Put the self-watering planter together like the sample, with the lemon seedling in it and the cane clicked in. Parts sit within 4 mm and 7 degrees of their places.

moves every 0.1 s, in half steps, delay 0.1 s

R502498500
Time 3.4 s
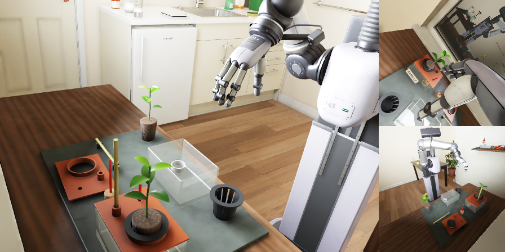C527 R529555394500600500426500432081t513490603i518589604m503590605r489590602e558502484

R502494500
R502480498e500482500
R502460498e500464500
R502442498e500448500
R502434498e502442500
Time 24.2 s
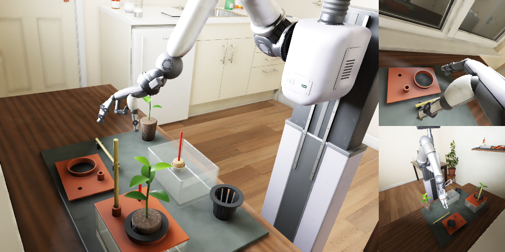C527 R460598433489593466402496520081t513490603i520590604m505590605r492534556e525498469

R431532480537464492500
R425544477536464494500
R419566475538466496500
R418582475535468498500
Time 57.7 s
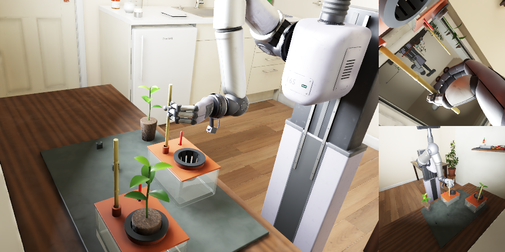C527 R492582423400499504497489401004t511518605i517533596m504535594r491534589e524511456

hold
hold
hold
hold
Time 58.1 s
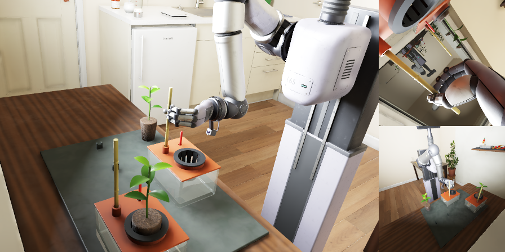C527 R492584423400499504497489401004t511518605i517533596m504535594r491534589e523512455

R500504498
R500508498
R500514498
R502514500
R502510500
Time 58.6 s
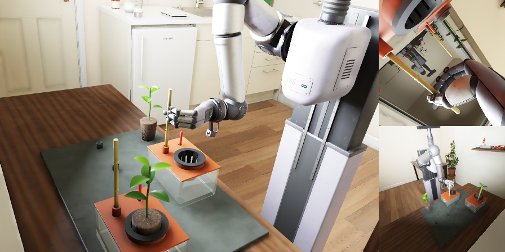C527 R492585423400498504497489401004t511518605i517533596m504535594r491534589e523514454

hold
hold
hold
Rt501504500i500501500r500500501
Rt501498501i503510505m500504502r500501501
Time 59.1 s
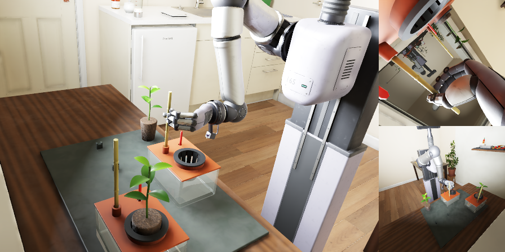C527 R492586423400499504497489401004t511518605i517533596m504535594r491534589e523515454

Rt500482500i506533509m499523508r500511506
Rt500464493i506559502m499551507r499537512
Rt500459487i500564491m499565497r499560504
Rt501467484i496545486m500554489r499562492
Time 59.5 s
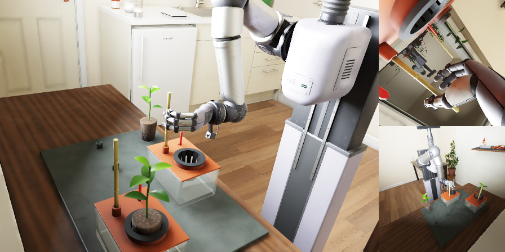C527 R492586423400499504497489401065t511495604i523576604m503568604r491556600e523515454

Ri495523487r499540488
Rt501492493i497508494m500512493
Rr500508495
hold
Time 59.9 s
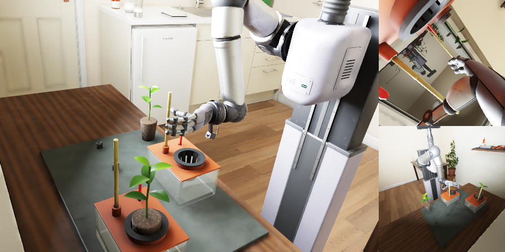C527 R492586423400499504497489401081t512470590i518609590m503610592r490606591e523515454

Rr500503498
R502480500
R502444500500502500500
R500406500504506499500e526408555
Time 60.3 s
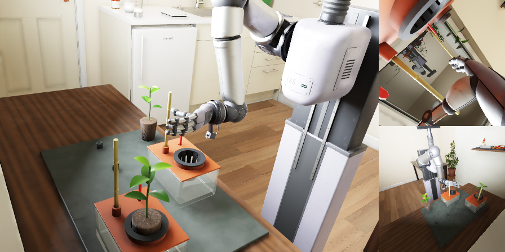C527 R492585423400499504497489401081t513469589i518610590m503611591r490611588e524512455

R500376500509512496500e540382583
R500376500516520491500e548382593
R500396500522528486500
R500428500523532481500
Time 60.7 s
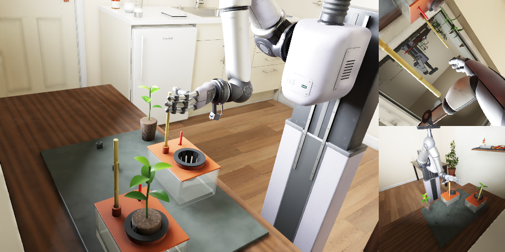C527 R492567424401501511488496401081t513469589i518610590m503611591r490611588e530494468

R500458500522534474500
R498478500519534471500
R498490500515536469500
R496494499512536468500
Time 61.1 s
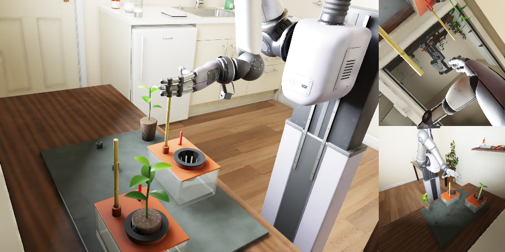C527 R491561424405510528472509404081t513469589i518610590m503611591r490611588e534489474

R496496499508538467500
R496496499504538466500
R496496499497538467500
R496496501493536468500
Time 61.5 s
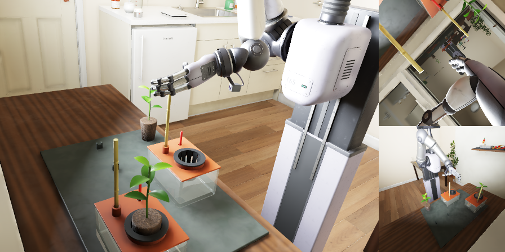C527 R491560425418526550454521414081t513469589i518610590m503611591r490611588e533489475

R496496501489536469500
R494496501486538470500
R494496501482538471500
R494496501479538475500
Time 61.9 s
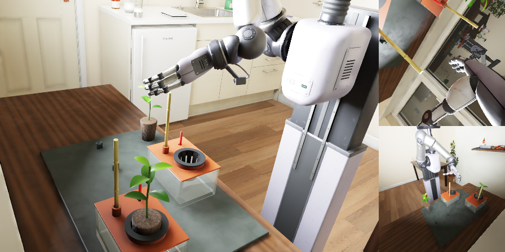C527 R490560426436543564441526423081t513469589i518610590m503611591r490611588e530490477

R495496503476538478500
R495494503473538482500
R495496503473538485500
R495496503470538487500
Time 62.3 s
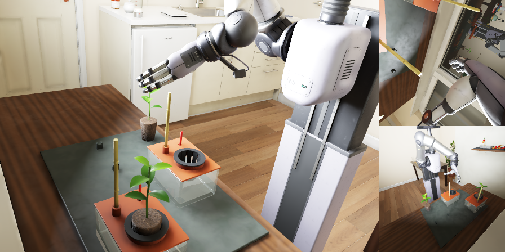C527 R490560426456559568429524434081t513469589i518610590m503611591r490611588e527492478

R495496503469538491500
R495496503469538493500
R497496505468540497500
R497496505467540501500
